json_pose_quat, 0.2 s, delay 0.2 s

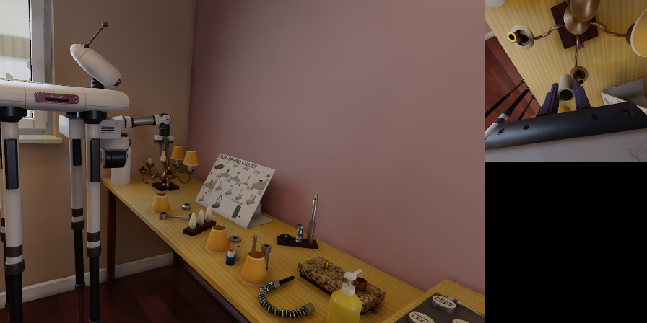R 657 345 257, 0 2 -100, 99 -15 0, 26. Base. Camera -236 -1476 637, 64 75 -19, 77 -63 9
{"arm": {"position": [0.657, 0.345, 0.257], "rotation": [0.005, -0.758, -0.652, -0.007], "gripper": 0.026}, "base": [0.000, 0.000, 0.000]}

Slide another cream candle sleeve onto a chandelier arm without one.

{"arm": {"position": [0.663, 0.337, 0.253], "rotation": [0.005, -0.761, -0.649, -0.007], "gripper": 0.023}}
